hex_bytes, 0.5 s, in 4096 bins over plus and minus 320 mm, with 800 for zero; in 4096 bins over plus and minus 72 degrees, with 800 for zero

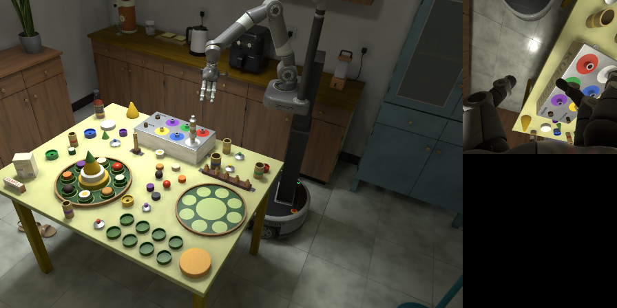R -57 1013 1941, -4 100 -1, -8 -2 -100, 79, tips 0 -60 176, 30 124 157, 0 43 178, -30 124 157. Base. Camera 2133, 5 60 80, 100 -8 0

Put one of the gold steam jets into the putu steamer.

85EAC28FA7E17E8794B018008668018008008008007D0800800800800800800800
